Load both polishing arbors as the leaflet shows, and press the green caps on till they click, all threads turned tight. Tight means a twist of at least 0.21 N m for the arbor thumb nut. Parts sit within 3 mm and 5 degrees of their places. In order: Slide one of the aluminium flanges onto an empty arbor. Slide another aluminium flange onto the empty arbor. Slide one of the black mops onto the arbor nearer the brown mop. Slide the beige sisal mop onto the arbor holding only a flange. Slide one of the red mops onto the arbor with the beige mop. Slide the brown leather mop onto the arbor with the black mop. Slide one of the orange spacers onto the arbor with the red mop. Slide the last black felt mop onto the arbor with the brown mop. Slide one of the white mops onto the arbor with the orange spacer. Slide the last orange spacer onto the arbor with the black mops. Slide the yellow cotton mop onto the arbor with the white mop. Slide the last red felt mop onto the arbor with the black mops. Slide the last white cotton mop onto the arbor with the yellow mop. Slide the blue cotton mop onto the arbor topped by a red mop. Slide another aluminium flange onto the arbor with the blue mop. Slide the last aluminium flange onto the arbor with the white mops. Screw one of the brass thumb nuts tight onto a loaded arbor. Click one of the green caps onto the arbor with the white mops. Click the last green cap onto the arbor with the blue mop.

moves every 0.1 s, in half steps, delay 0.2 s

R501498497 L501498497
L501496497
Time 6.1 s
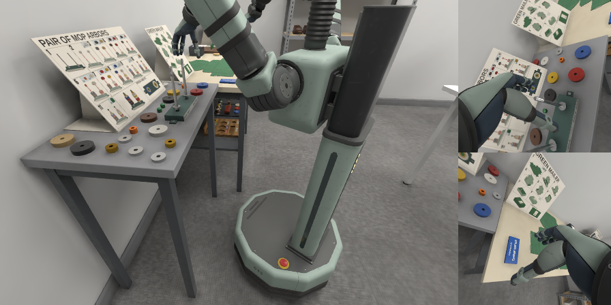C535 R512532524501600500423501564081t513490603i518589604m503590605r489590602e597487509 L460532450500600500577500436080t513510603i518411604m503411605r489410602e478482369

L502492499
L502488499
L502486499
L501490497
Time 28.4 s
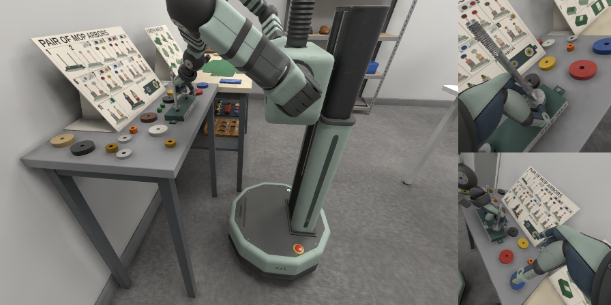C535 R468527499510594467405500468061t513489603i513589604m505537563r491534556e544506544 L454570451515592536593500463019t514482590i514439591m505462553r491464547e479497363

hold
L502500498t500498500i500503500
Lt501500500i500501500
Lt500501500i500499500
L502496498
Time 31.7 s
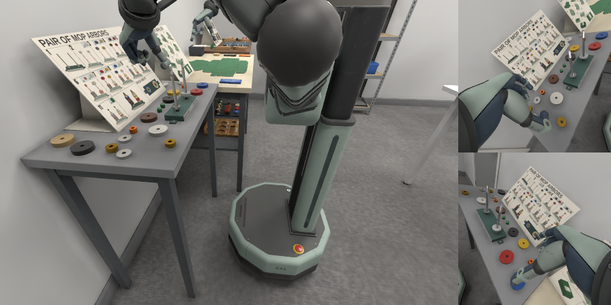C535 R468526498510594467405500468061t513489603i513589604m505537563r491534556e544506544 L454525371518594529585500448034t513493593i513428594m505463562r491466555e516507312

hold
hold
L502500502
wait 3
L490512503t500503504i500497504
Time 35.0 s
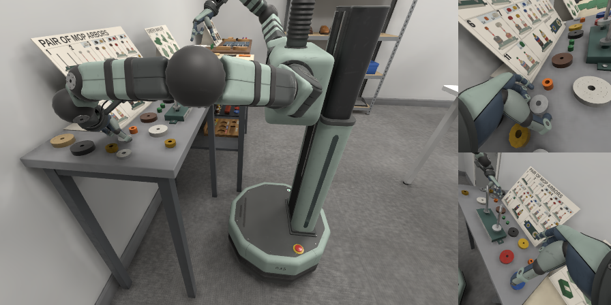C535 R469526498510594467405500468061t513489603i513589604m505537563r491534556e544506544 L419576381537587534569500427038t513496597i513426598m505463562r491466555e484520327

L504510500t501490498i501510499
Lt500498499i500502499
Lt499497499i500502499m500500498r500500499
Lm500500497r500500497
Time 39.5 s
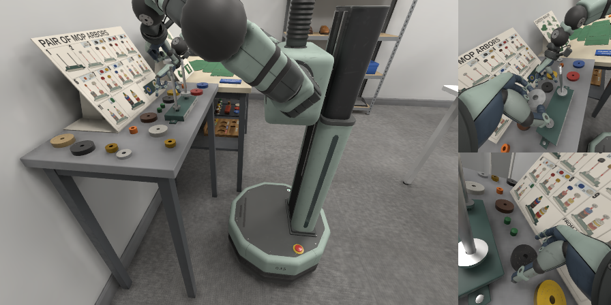C535 R433572460519592466412501453056t513493604i513586604m505537562r491534556e503513528 L451534422534586538575500433020t514483590i514438591m505463557r491465550e491503330

L502514500
L504508500
hold
L502500500
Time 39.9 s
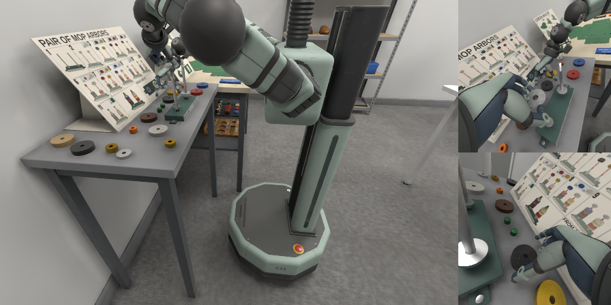C535 R433572460519592466412501453056t513493604i513586604m505537562r491534556e503513528 L451537422534586538575500433020t514483590i514438591m505463557r491465550e491504329

hold
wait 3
R502514500t500504500i500493501 L502514500
R500528500t500508500i500490501 L502534500
R500530500t500510500i500487501 L502560500
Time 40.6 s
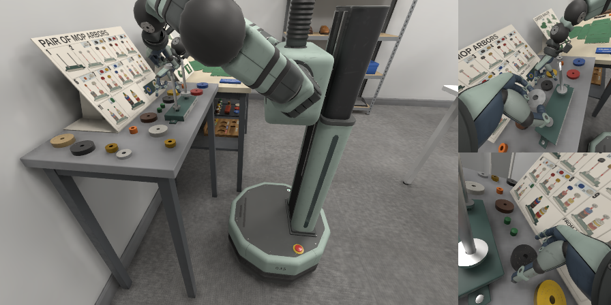C535 R433572460519592466412501453056t513493604i513586604m505537562r491534556e503513528 L451537421534586538575500433020t514483590i514438591m505463557r491465550e491505329

R500520500t500511500i500488500 L502580498
R502510500t500511500i500489500 L502596498
R504502500t500512500i500495500 L502596500
Rt500503500i500498500 L502582500
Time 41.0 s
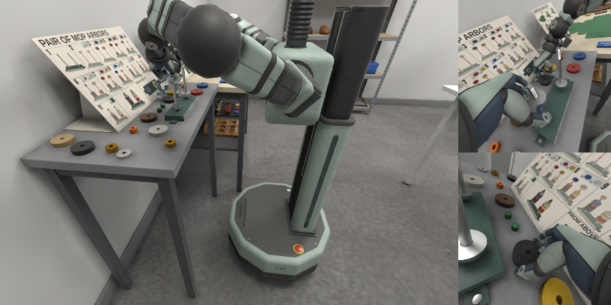C535 R432578460519592466412501453040t513503605i513573606m505537562r491534556e501515528 L451549422534586538575500433019t514483590i514439591m505463557r491465550e489509327

Rt500506500i500493500m500500498r500500498 L502562500
Rm500500497 L504538500
Rt500506500i500491500r500500497 L502520500
Rt500507500m500500497 L502506500498500502500
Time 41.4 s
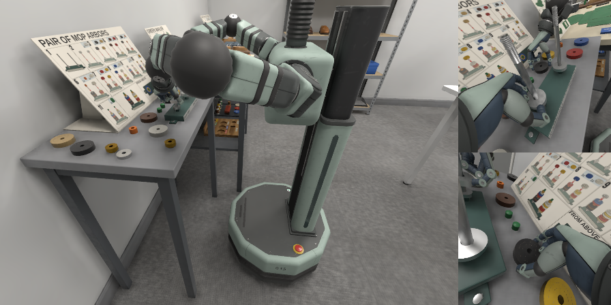C535 R433578460519592466412501453035t513506605i513572605m505537562r491534555e501515528 L450567422534586538575500433019t514483590i514439591m505463557r491465550e486516326

Rm500500497r500500498
Rr500500498
hold
Rm500500497r500500498
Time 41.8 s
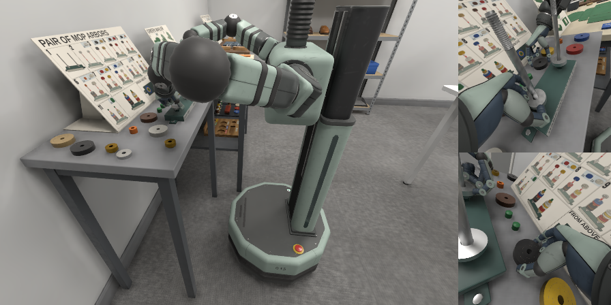C535 R433578460519592466412501453034t513506605i513570606m505537558r491534552e501515528 L451569421533587537575500433019t514483590i514439591m505463557r491465550e486517326

hold
hold
Rm500501499r500501498 Lt499498501i500502501
Lt501502507i499496508m500500501r500500501
Lt500510512i498485513m500500503r500501502
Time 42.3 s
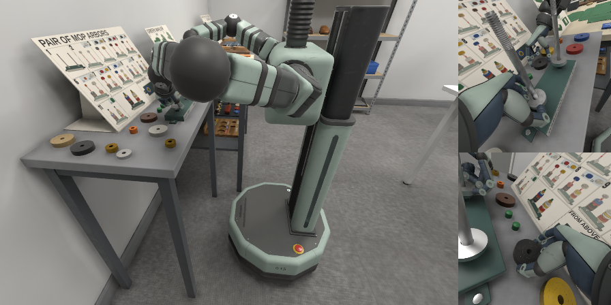C535 R433578460519592466412501453034t513506605i513570606m505537555r491534550e501515528 L451569421533587537575500433019t514483590i514439591m505463557r491465550e486517326

L502500500t499522512i498477511m500500504r500501504
Lt499524507i500481506m500500504r500501504
Lm500500503
Li502495499r500500502
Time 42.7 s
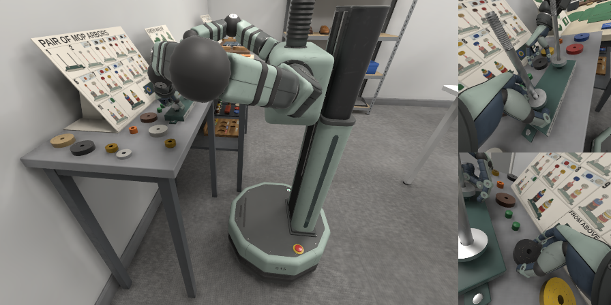C535 R433578460519592466412501453035t513507605i513570606m505538554r491535548e501515528 L451569421533587537575500433036t514492602i511424604m505463560r492466552e486517326

Lt500503499i501497499
hold
hold
hold
hold
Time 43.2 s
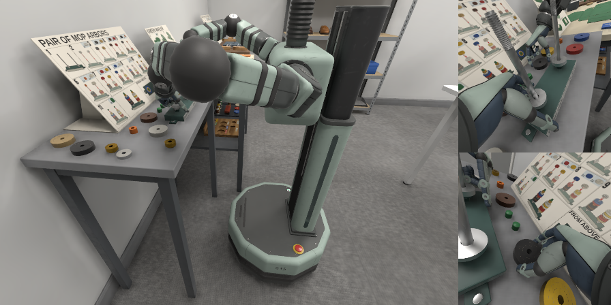C535 R433578460519592466412501453035t512507605i513570606m505538554r491535548e501515528 L451569421533587537575500433059t513510603i513413605m505463562r492466556e486517326

R502488500 L491490489500498500500t500498501i500501500e501508494
R502474500 L479482474
R502452496500502502500 L463472458500492500500
R505432493500506502500 L451464445500486500500
R509416489500510500500 L440458437500480500500
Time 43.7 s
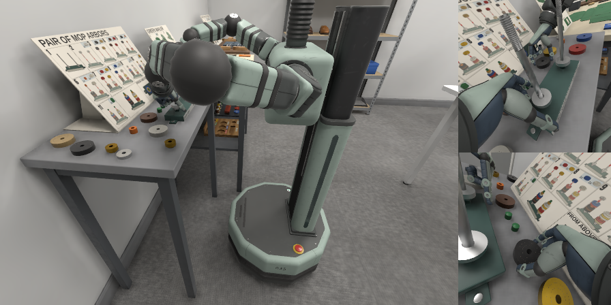C535 R433576460519592466412501453035t512506605i513569606m505538554r491535548e502514528 L448568419533587538575500434057t513509604i513416605m505463562r492466556e487518325

R512404482498514500500 L431458430500476500500
R515400474500516500500 L425462429500472500500
R520404467500516500500e513456476 L421466429500468500500
R523406457500518500500e511458473 L419470429498466500500
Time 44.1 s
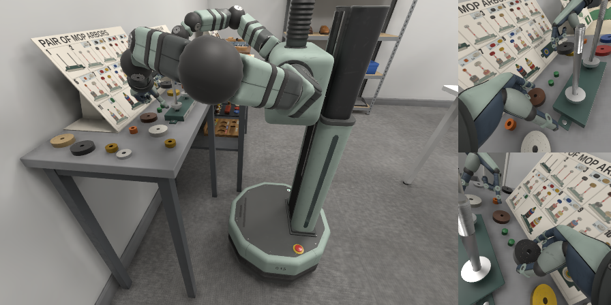C535 R433559458516592464409500459035t512506605i512569606m505538554r491535548e506506526 L435560406527586542584500445055t513508604i513418606m505463562r492466556e491516322

R528414448500518500500 L417474431498466502500
R533424438500518500500 L415478434498466502500
R537436427500518500500 L413482434498466500500
R540454419498516500500 L412488438500466500500
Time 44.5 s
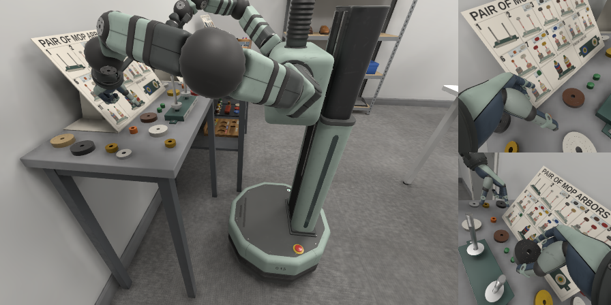C535 R438539449511592463404500472035t512506605i512569606m505538554r491535548e509496520 L417553391517586547594500467055t513508604i513418606m505463562r492466556e491514323

R540472415498514500500 L408496443500466502500
R535494425500508500500 L407508449498468502500
R529510438500504500500 L408522459498470500500
R518514462 L415546478498472502500
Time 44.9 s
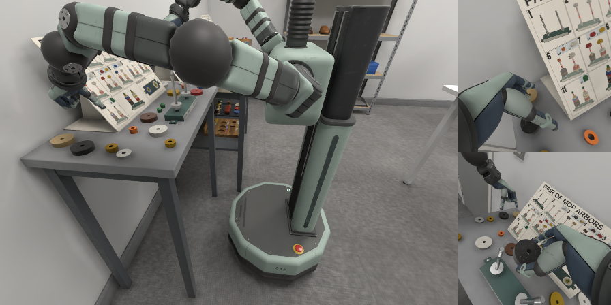C535 R445529432506592461401500483035t512506605i512569606m505538554r491535548e510487509 L397551378505586550600500491055t513508604i513418606m505463562r492466556e485512330

R508512483 L425566499498476502500
R505506495 L452570516500484502500
L475562525500492502500
L492540521
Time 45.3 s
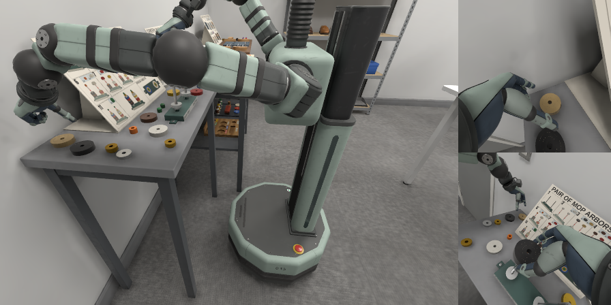C535 R449531422506592461401500485035t512506605i512569606m505538554r491535548e509485503 L378559371495587550599500511055t513508604i513418606m505463562r492466556e475517342

L500520514
L503508508
hold
hold
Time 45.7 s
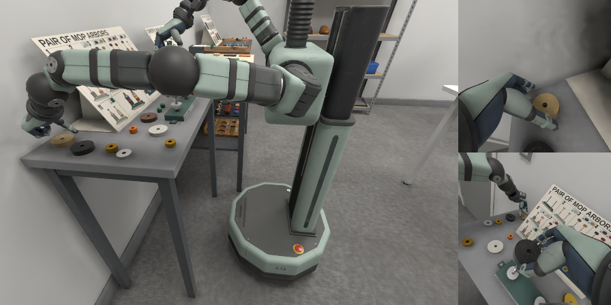C535 R449532422506592461401500485035t512506605i512569606m505538554r491535548e509485503 L374569375492587550599500514055t513508604i513418606m505463562r492466556e472523345

hold
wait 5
R502498504 L502496502
hold
hold
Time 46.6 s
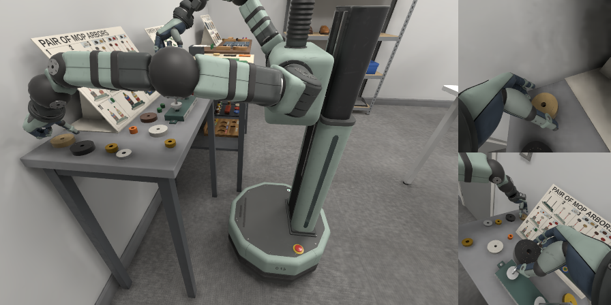C535 R449532422506592461401500485035t512506605i512569606m505538554r491535548e509485503 L374569376492587550599501514055t513508604i513418606m505463562r492466556e472523345

hold
R502504500
R502510500
R500514500
R500514502
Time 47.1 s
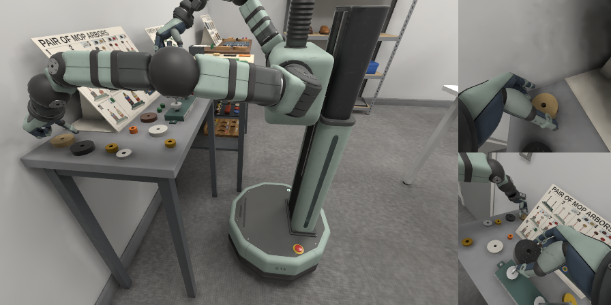C535 R449532422506592461401500485035t512506605i512569606m505538554r491535548e509485503 L374569376492587550599501514055t513508604i513418606m505463562r492466556e472523345

R502510502
hold
hold
L504498502
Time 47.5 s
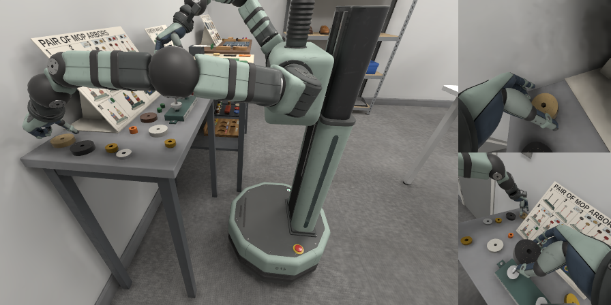C535 R449535422506592461401500485035t512506605i512569606m505538554r491535548e508486503 L374569376492587550599501514055t513508604i513418606m505463562r492466556e472523345

hold
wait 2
R502514502t500509499i501491499r500501499 L504514503t499497500i499500499
R502534502t500510499m500500499 L504528503t499493500i499504499
R502558502t500511499i501490499 L504530502t500490500i500507499
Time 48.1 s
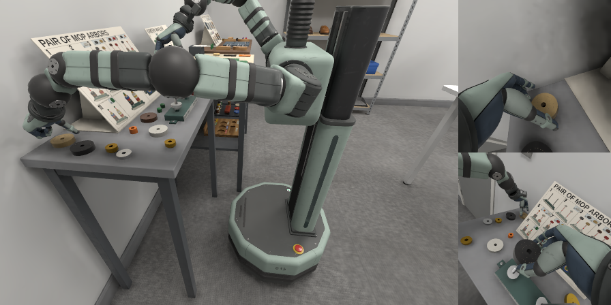C535 R449535422506592461401500485035t512507605i512569606m505538554r491535548e508486503 L374569376492587550599501514055t513508604i513418606m505463562r492466556e472523345

R502576502i501490499e467532508 L502520502t500489500i500507499
R502586502 L502510504t500489500i500507499
R502586502 Lt500489500i500508500
R502572502 Lt500495500i500505500
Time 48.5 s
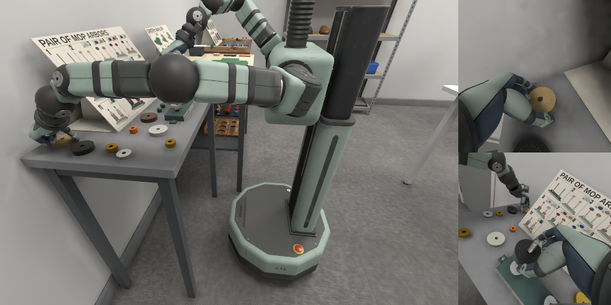C535 R449549422506592461401500485033t512507604i513569605m505538553r491536547e504490505 L374575376492587550599501514040t513497604i513426605m505463562r492466556e472525344

R502558502 L504498500t500501500i500502500
R502538502 Lt500496500i501506500m500500499r500500499
R502522502 Lt500491500i501510500m500500497r500500497
Lt500489500
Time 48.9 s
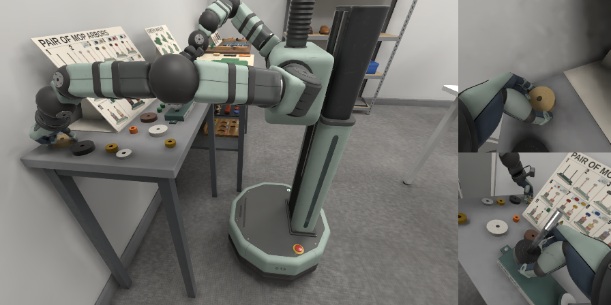C535 R449564422506592461401500485033t512507604i513568605m505538553r491536547e498496505 L374575376492586550599501514034t513493604i512429605m505463562r492466556e472525344

Lt500488499i501510499m500500497
Lm500500497r500500498
L502498502r500500498
Rt502511500m500500499 Li500510499m500500497r500500498
hold
Lm500500498r500500498
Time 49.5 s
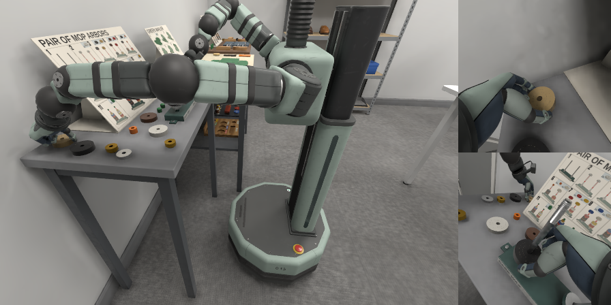C535 R449565422506592461401500485033t512507604i513568605m505538553r491536547e497497505 L374575376492587550599501514031t513491605i513432605m505463558r492466552e472525344

Lm500500498
Rt501508500i500493500 L502496502
R502500502t500503500i500498500 L504488498m500500498r500499498e497504504
Rt500499500i500501500 L507474491e500498500
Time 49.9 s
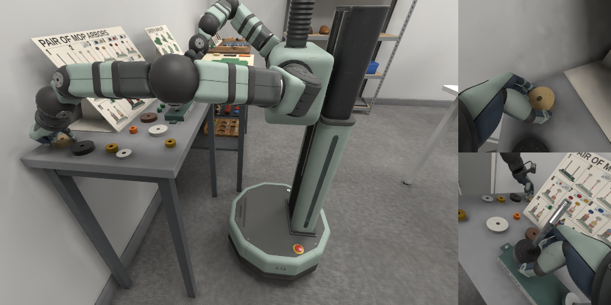C535 R449565422506592461401500485033t513508605i513569605m505538552r491536547e497497505 L374575376492587550599501514030t513490604i512432605m505463555r492466550e472525344

L510456487
R502498502t500499500i500501500 L517436488500502500500
R500492504t500499500 L528420495500504498500m500499499r500499499
R501484508t500497500i500503500 L539408505500506498500
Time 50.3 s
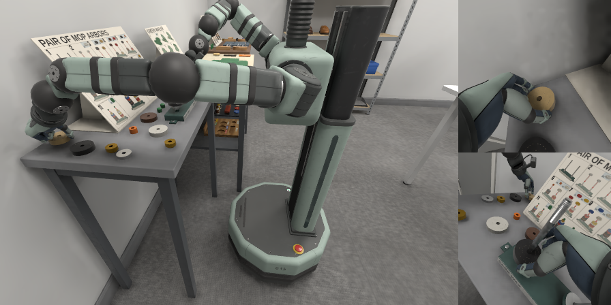C535 R449565422506592461401500485036t513506605i513570605m505538552r491536547e497497505 L375571374492586550599501515030t513490604i512432605m505463553r492465548e473524343

R500468516500502502500t500494500i500507500m500499503r500499502 L549406520500508500500
R497452527500504502500t500491500i500510500m500499506r500499504 L556408533500508500500
R493438539498506500500t500490500i500511500m500499507r500499504 L562416547500510500500
R486426552498510500500t500492499i500509499m500499506r500499505e532488534 L565424557500510500500
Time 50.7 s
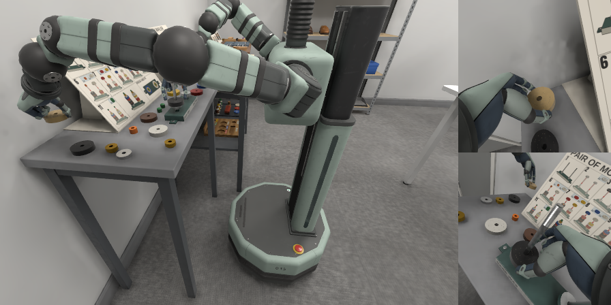C535 R449562424505592461401500486040t512503605i513573606m505538553r491536548e499496506 L382553375495586550599500510031t513490604i512432605m505462552r491464547e478514339

R479420563498512500500m500500504r500499504 L568436562500510500500
R474420570498514500500m500500503r500499504 L569442568500510500500
R471424578496516500500 L571448572500510498500e515476504
R466432583496516500500 L572454576500512498500
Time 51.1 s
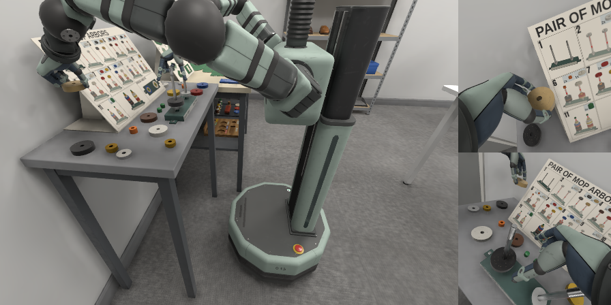C535 R445547434502592460400499492055t512493604i513584605m505536560r491534553e506493513 L396537386498586550600501504031t513490604i512432605m505462552r491464547e485505337

R462442587498518500500 L572462580500512500500
R459450592498518500500 L574470582500510500500
R455460596496518500500 L576474581500510500500
R453472598496520502500 L575478584500510500500
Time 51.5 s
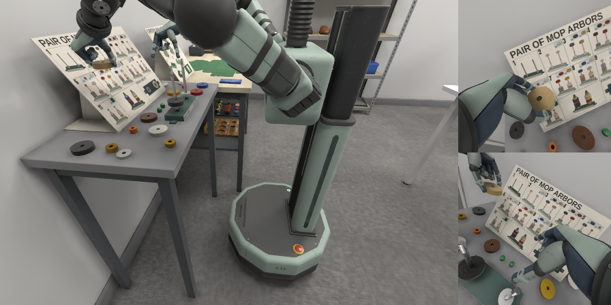C535 R437533451497591458400499505055t512492604i513583606m505536562r491533556e513491519 L411527402502587550600500496031t513490604i512432605m505462552r491464547e488499337

R450484599498520502500 L575486586500510498500
R449496597498520500500 L575492586502510498500
R447512597496520500500 L575500584502510500500e494488531
R447524595496520502500 L575504586502510500500e490488537
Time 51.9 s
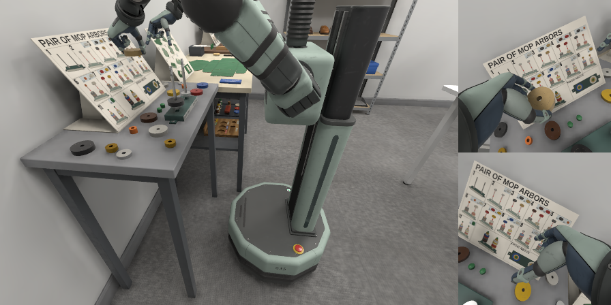C535 R427526472491590456402499518055t512492604i513583606m505536562r491533556e516492522 L427523419505587549599500489031t513490604i512432605m505462552r491464547e490494341

R447536591496520502500 L573512586500508500500e491486543
R448546583498520500500 L569516584500508500500
R447560577498518500500 L559522571
R450568569498518502500 L545522555
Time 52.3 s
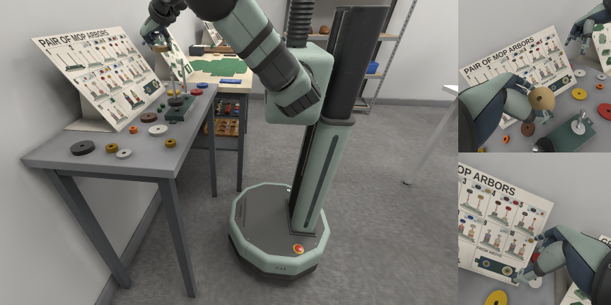C535 R415531492484588456405499532055t512492604i513583606m505536562r491533556e513497524 L443525438509587549598500483031t513490604i512432605m505462552r491464547e489491349

R453578558498516502500 L528518533502502500500
R453584548498516502500e462554505 L516510516
R456592534498514502500 L506504503
R458596521498512500500
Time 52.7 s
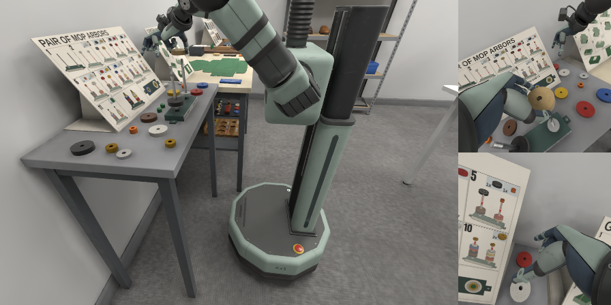C535 R403546508478587457410500544055t512492604i513583606m505536562r491533556e506505526 L452529450510587549598500480031t513490604i512432605m505462552r491464547e488488357

R466586504498508500500
R477568491498506502500
R488542487
R495520491
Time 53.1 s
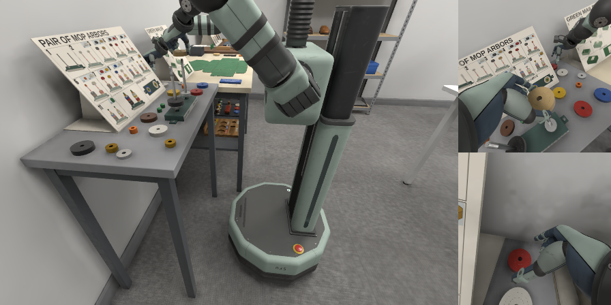C535 R394566513475587457414500552055t512492604i513583606m505536562r491533556e498516525 L453530451510587549598500480031t513490604i512432605m505462552r491464547e488489357

R499506494
hold
hold
hold
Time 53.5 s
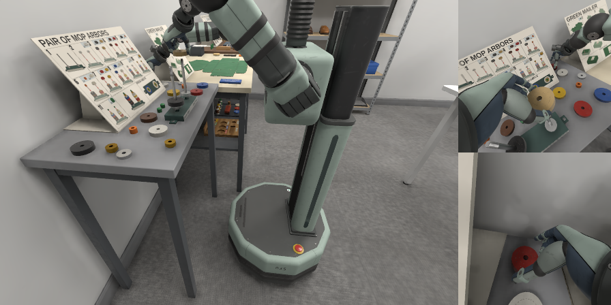C535 R392572512473586457415500553055t512492604i513583606m505536562r491533556e496519524 L453530451510587549598500480031t513490604i512432605m505462552r491464547e488489357

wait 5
R502496496 L502500496
hold
L502500496
R504498498
hold
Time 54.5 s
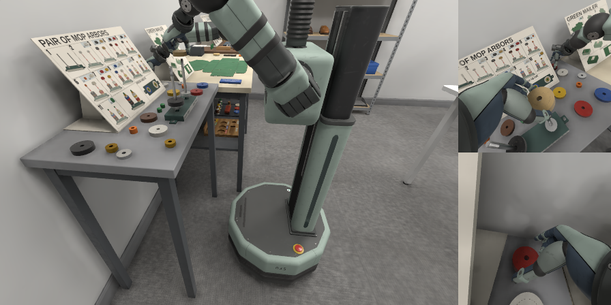C535 R392572511473586457415500553055t512492604i513583606m505536562r491533556e496519524 L453530451510587549598500480031t513490604i512432605m505462552r491464547e488489357

R502498498 L504500498
L505504495
L507510493
L507510493
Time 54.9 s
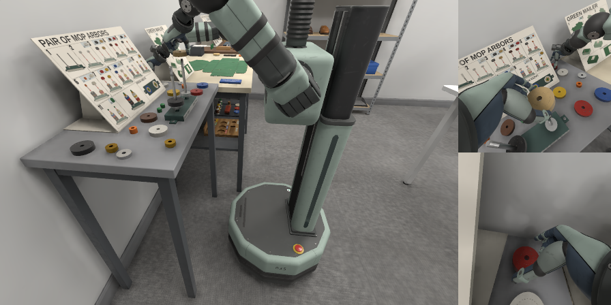C535 R392572511473586457415500553055t512492604i513583606m505536562r491533556e496519524 L453530450510587549598500480031t513490604i512432605m505462552r491464547e488489357

L505508495
L504510498
L502512498
hold
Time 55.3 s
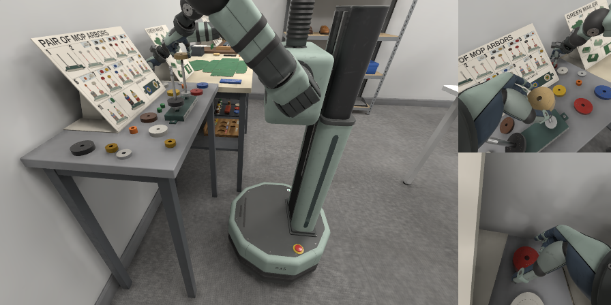C535 R392572511473586457415500553055t512492604i513583606m505536562r491533556e496519524 L454533450510587549598500480031t513490604i512432605m505462552r491464547e488489356

hold
hold
hold
hold
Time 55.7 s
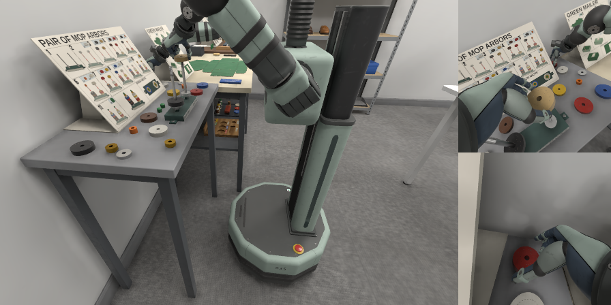C535 R392572511473586457415500553055t512492604i513583606m505536562r491533556e496519524 L454534450510587549598500480030t513490604i512432605m505462552r491464547e487490356

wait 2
R504514500t500506501i499499500 L502514500
R504530500t500510501i499496500 L502534500
R502532500t500513501i500493500 L502558500
R502522500t500512500i500494499 L502576498e470534504
Rt500511500 L502586498e464540504
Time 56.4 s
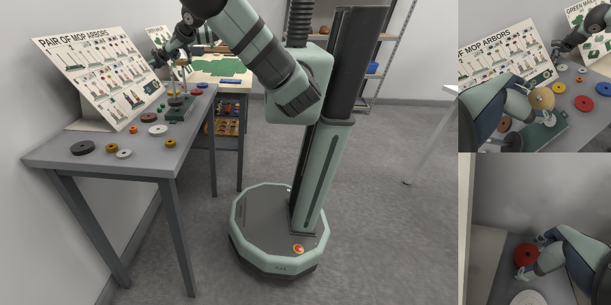C535 R392576511473586457415500553046t512498605i512578607m505536562r491533556e496520524 L454539450510587549598500480030t513490604i512432605m505462552r491464547e486491356

R502502498t500510500 L502584498e467540508
R502498498t500499500 L504572498e473534507
Rt501500500i500501500 L504560498e477530507
Rt500504500i500495501m500500498r500500498 L504538498e485520506
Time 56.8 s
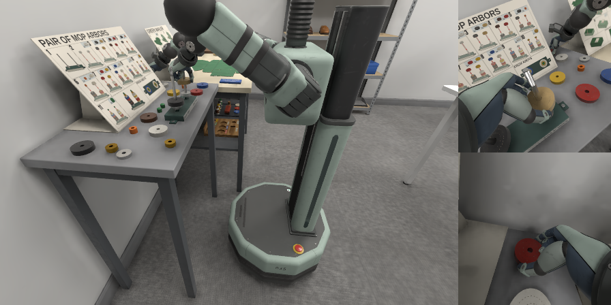C535 R392579511473586457415500553033t512510605i512574606m505536562r491533556e496522525 L453557450510587549598500480030t513490604i512432605m505462552r491464547e480498357

Rt501512499i501492500m500500497 L502520498e493512505
Rr500500497 L502508498e496508502
Rm500500497 Le498504502
Rt500510499i500491500m500500497r500500498
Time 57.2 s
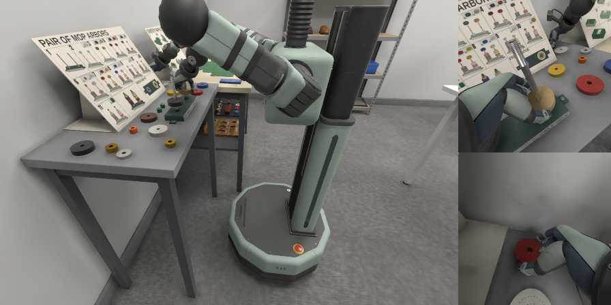C535 R392579512473586457415500553031t513511605i513573606m505536560r491534554e496522525 L453564450510587549598500480030t513490604i512432605m505462552r491464547e477502358

Ri500490500r500500498
Rm500500497r500500498
hold
Rt500510499m500500497r500500498
hold
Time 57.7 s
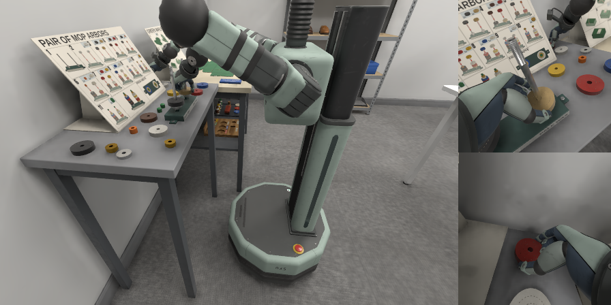C535 R392579512473586457415500553030t513512605i512572606m505536556r491534551e496522525 L453564450510587549598500480030t513490604i512432605m505462552r491464547e477502358

R504496498
R506486497m500501499r500501498
R512474497
R526460495502494500500
R543450493504488500500
